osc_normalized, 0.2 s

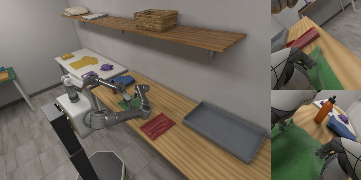R 692 24 57, 0 2 -100, 5 100 2, 100, tips 9 -7 134, 25 109 135, 7 110 135, -12 110 132. L 544 33 57, 0 -3 -100, 5 100 -3, 100, tips 9 7 134, 25 -110 136, 7 -109 136, -11 -110 131. Base. Camera -160 -964 1131, 52 62 -58, 72 -69 -9

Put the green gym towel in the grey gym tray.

[0.001, -0.003, -0.093, 0.000, 0.000, 0.000, -0.94, 0.000, 0.000, 0.000, 0.000, 0.000, 0.000, 0.000, 0.000, 0.000, 0.000, 0.000, 0.000, 0.005, -0.002, -0.092, 0.000, 0.000, 0.000, -0.93, 0.000, 0.000, 0.000, 0.000, 0.000, 0.000, 0.000, 0.000, 0.000, 0.000, 0.000, 0.000, 0.000, 0.000, 0.000]
